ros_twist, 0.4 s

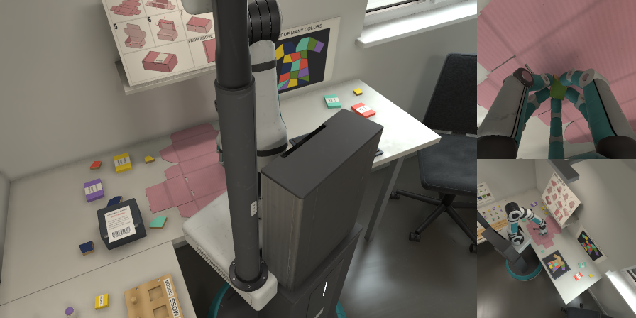R 337 -122 849, 1 1 -100, 97 -26 0, 26, tips 0 -20 146, 20 -6 146, 12 17 147, -13 17 146, -17 -6 146. Base. Camera -348 437 1688, 56 -48 -68, -69 -72 -6

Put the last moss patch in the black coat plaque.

twist: {linear: {x: -0.106, y: -0.270, z: 0.000}, angular: {x: 0.00, y: 0.01, z: 0.67}}
gripper: {position: 0.011}
thumb: {thumb_x: 0.000, thumb_y: 0.000, thumb_z: 0.000}
index: {index_x: 0.000, index_y: 0.000, index_z: 0.000}
middle: {middle_x: 0.000, middle_y: 0.000, middle_z: 0.000}
ring: {ring_x: 0.000, ring_y: 0.000, ring_z: 0.000}
little: {little_x: 0.000, little_y: 0.000, little_z: 0.000}
cmd_vel: {linear: {x: 0.000, y: 0.000}, angular: {z: 0.000}}
